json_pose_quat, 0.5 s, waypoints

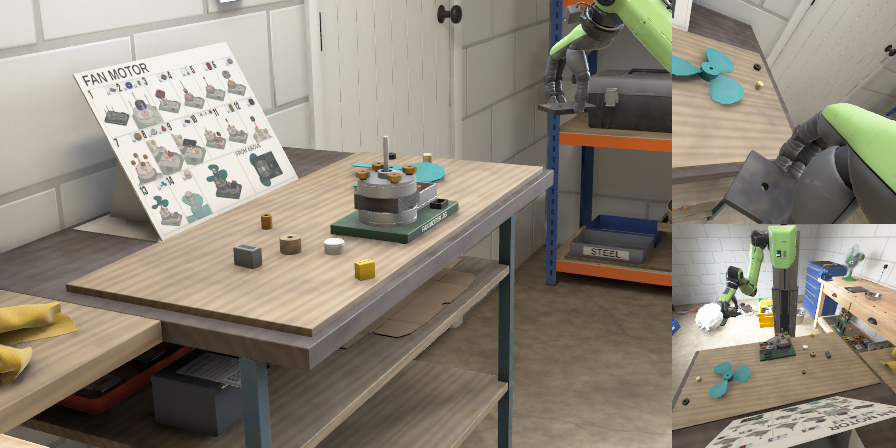R 524 -247 179, 3 0 -100, 93 -36 3, 47, tips 15 13 124, 24 75 125, 7 75 125, -10 42 56. Base. Camera -491 1146 491, 72 -63 -29, -66 -75 -4
{"arm": {"position": [0.524, -0.247, 0.179], "rotation": [0.008, 0.823, 0.568, 0.012], "gripper": 0.047, "thumb": [0.015, 0.013, 0.124], "index": [0.024, 0.075, 0.125], "middle": [0.007, 0.075, 0.125], "ring": [-0.010, 0.042, 0.056]}, "base": [0.000, 0.000, 0.000]}

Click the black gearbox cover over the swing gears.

{"arm": {"position": [0.586, -0.149, 0.167], "rotation": [0.004, 0.708, 0.706, 0.012], "gripper": 0.032, "thumb": [0.018, 0.036, 0.120], "index": [0.023, 0.064, 0.123], "middle": [0.006, 0.064, 0.122], "ring": [-0.010, 0.043, 0.056]}}
